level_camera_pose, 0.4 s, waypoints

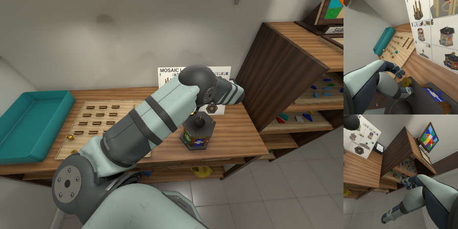R 402 262 81, 0 100 1, 55 -1 84, 81, tips 13 -10 103, 18 89 104, 3 90 105, -11 90 102. L 95 512 406, 1 100 -2, 100 -1 -9, 34, tips 13 -15 105, 20 -62 105, 6 -62 105, -8 -34 55. Base. Head 33 53. Camera 684, 0 80 60, 100 0 0
R600565270500600501555499584081t500500500i500500500m500500500r500500500 L524628352501600498600499491034t500500500i500500500m500500500r500500500 B500500500 E500500

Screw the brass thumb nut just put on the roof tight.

R600566270501600500555499584081 L524629351500600499600500500018t500493500i500507501m500508501r500500499
